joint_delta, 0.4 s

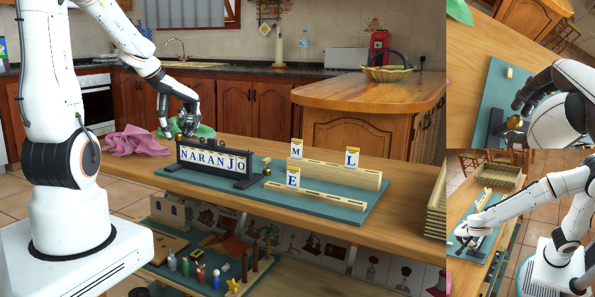R joints -22 -5 125 -51 45 57, 544 122 127, -1 0 -100, 94 -33 -1, 37, tips 21 38 176, 34 96 178, 9 96 178, -14 57 94, -30 55 84. Torso joints 395. Camera -351 -650 425, 79 54 -29, 56 -83 -1

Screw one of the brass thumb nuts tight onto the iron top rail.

R563470531708354199500t500500500m500500500r500500500l500500500
